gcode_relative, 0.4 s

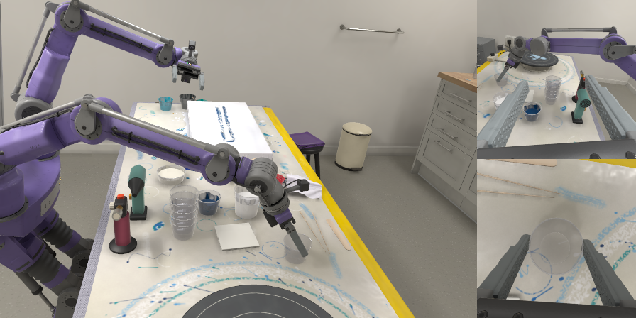R 747 -414 55, 52 3 -85, 6 -100 0, 73. L 470 57 340, -3 -99 -12, -97 0 24, 80. Camera 413 -1167 682, 18 88 -45, 98 -16 9

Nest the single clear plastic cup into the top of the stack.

T1 G91 G1 X-3.5 Y2.0 Z12.5 A0.0 B0.0 C0.0 S70.0
